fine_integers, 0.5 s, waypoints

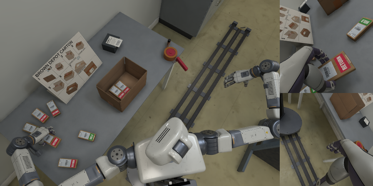R 379 -546 234, -4 -17 -98, 23 96 -17, 96, tips 15 -12 123, 21 106 124, 4 107 125, -12 107 122, -28 104 102. L 276 643 104, -6 5 -100, -82 57 8, 56, tips 15 -10 124, 23 -81 125, 6 -81 125, -10 -42 56, -22 -41 51. Base. Camera 8 160 1227, 39 -10 -92, -17 -98 3
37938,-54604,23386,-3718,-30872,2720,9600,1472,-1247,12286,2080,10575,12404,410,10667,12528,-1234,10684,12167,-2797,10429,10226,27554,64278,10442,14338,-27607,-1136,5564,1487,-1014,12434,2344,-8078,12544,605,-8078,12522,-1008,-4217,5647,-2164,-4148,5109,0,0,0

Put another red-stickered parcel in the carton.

37951,-54613,23372,-3719,-30871,2709,9600,1474,-1262,12325,2071,10610,12459,404,10699,12532,-1228,10684,12169,-2857,10420,10255,35389,47511,19440,13208,-27750,-2183,4075,1575,-2597,12262,2277,-7272,12471,602,-7369,12412,-1043,-4196,5671,-2099,-4062,5167,4,-4,-2
